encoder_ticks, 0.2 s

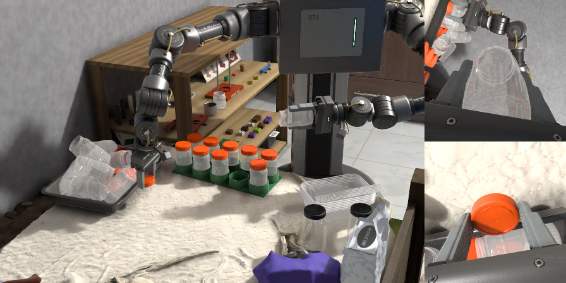R joints 92 52 -129 61 -66 13 -147, 491 -620 83, -13 -12 -98, 92 -38 -8, 55. L joints 63 19 -100 109 14 -8 161, 443 -154 268, 17 -99 0, 19 3 98, 54. Torso joints 497. Base. Camera 1943 -280 923, -90 -7 -44, -6 100 -5
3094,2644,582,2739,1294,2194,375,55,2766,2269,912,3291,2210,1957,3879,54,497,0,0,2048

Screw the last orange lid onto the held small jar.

3119,2640,593,2717,1219,2304,358,45,2766,2268,912,3292,2210,1956,3879,45,497,0,0,2048
